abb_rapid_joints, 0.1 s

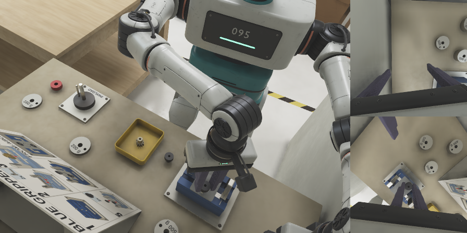R joints 102 -3 -90 57 -80 96 -148, 518 42 109, 0 0 -100, 46 -89 0, 24. L joints 85 15 -46 42 53 -113 17, 626 241 99, 0 0 -100, 0 -100 0, 128. Torso joints 239. Camera 811 6 702, -60 -13 -79, -34 93 10
T_ROB_R: MoveAbsJ [102.4,-2.8,-89.8,56.5,-79.5,96.3,-147.5], vmax, fine, tool0;
T_ROB_R: g_MoveTo 24.5;
T_ROB_L: MoveAbsJ [85.1,15.3,-46.1,42.2,52.9,-113.1,17.2], vmax, fine, tool0;
T_ROB_L: g_MoveTo 128.0;
Set_torso [239.1];

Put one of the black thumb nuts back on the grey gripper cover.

T_ROB_R: MoveAbsJ [101.9,-2.6,-90.0,57.0,-79.8,95.9,-147.3], vmax, fine, tool0;
T_ROB_R: g_MoveTo 18.9;
